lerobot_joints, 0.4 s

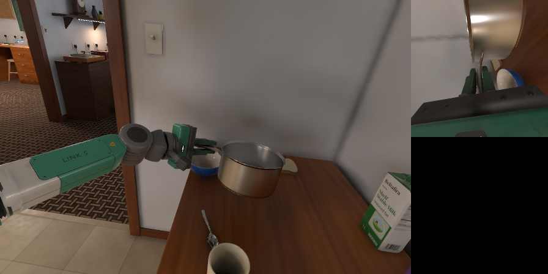R joints 46 82 -94 106 22 -25 -38, 644 186 190, 76 60 -24, -6 -30 -95, 14. Torso joints 306. Base. Camera 672 -345 477, -8 90 -43, 99 12 7
{"j1.pos": 46.1, "j2.pos": 82.5, "j3.pos": -93.9, "j4.pos": 106.0, "j5.pos": 21.9, "j6.pos": -24.9, "j7.pos": -38.4, "grip.pos": 13, "t1.pos": 305.6, "forward.pos": 0.0, "left.pos": 0.0, "turn_left.pos": 0.0}

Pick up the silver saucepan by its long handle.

{"j1.pos": 46.2, "j2.pos": 89.1, "j3.pos": -93.9, "j4.pos": 122.3, "j5.pos": 23.0, "j6.pos": -43.3, "j7.pos": -38.6, "grip.pos": 0, "t1.pos": 305.8, "forward.pos": -0.1, "left.pos": 0.0, "turn_left.pos": 0.0}
